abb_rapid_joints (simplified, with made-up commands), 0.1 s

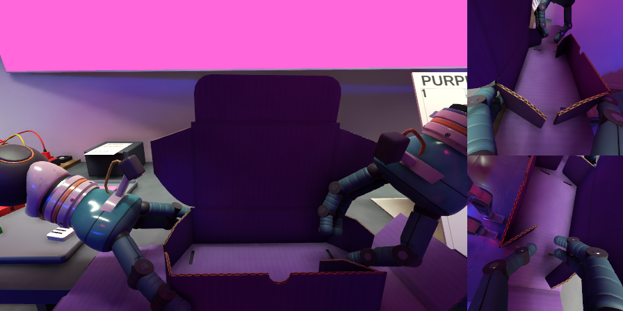R joints 72 72 -72 114 96 -46 29, 441 -139 60, 11 53 -84, 91 29 30, 27, tips 0 -22 146, 12 22 147, -12 22 147. L joints 54 55 -59 94 129 -43 17, 448 51 35, -2 -89 -46, -100 -2 8, 126, tips 0 84 140, 12 -72 146, -12 -66 146. Torso joints 470. Base. Head 0 17. Camera 201 0 245, 96 0 -30, 0 -100 0
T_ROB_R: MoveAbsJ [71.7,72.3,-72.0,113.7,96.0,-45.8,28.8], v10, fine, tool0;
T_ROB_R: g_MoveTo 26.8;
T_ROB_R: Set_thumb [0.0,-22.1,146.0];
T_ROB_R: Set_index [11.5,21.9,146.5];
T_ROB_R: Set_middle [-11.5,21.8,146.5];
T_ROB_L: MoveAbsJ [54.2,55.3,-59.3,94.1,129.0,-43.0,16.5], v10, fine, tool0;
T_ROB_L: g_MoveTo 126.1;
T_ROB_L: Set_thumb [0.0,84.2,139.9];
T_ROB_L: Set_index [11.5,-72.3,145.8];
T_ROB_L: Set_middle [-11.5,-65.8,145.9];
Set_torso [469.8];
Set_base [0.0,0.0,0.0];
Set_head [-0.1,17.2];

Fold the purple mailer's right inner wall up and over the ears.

T_ROB_R: MoveAbsJ [69.0,79.1,-71.1,116.5,96.0,-43.0,37.4], v300, fine, tool0;
T_ROB_R: g_MoveTo 27.8;
T_ROB_R: Set_thumb [0.0,-23.3,145.5];
T_ROB_R: Set_index [11.5,22.9,146.3];
T_ROB_R: Set_middle [-11.5,22.1,146.6];
T_ROB_L: MoveAbsJ [54.1,55.4,-59.3,94.0,129.0,-42.9,16.6], v10, fine, tool0;
T_ROB_L: g_MoveTo 120.9;
T_ROB_L: Set_thumb [0.0,74.9,144.5];
T_ROB_L: Set_index [11.5,-72.4,146.3];
T_ROB_L: Set_middle [-11.5,-50.1,148.6];
Set_base [-0.1,0.1,0.0];
